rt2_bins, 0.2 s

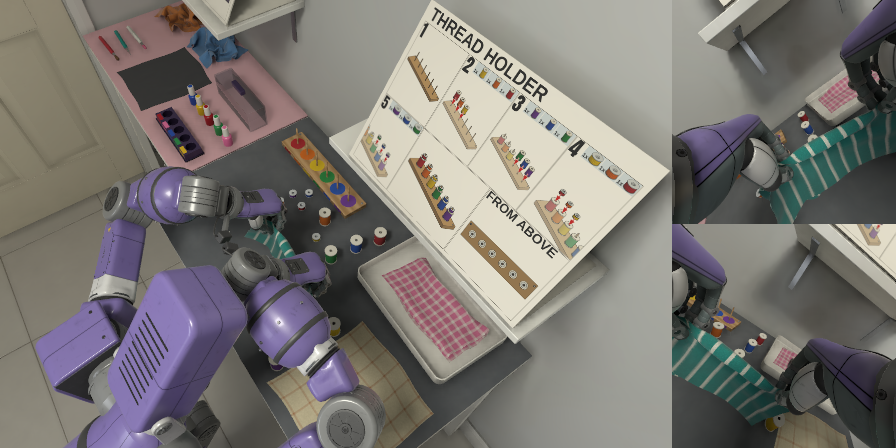R 520 46 158, 10 -1 -100, 99 -11 10, 0, tips 15 42 123, 20 55 125, 4 54 124, -13 52 121. L 537 205 157, 10 -1 -100, -99 11 -10, 0, tips 16 -41 123, 21 -55 125, 4 -55 124, -13 -51 122. Base. Camera 274 -368 1081, 34 45 -83, 79 -61 0

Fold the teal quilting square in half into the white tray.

0 139 126 138 128 123 128 255 128 128 128 128 128 128 128 128 128 128 128 128 139 127 138 128 123 128 255 128 128 128 128 128 128 128 128 128 128 128 128 128 128 128
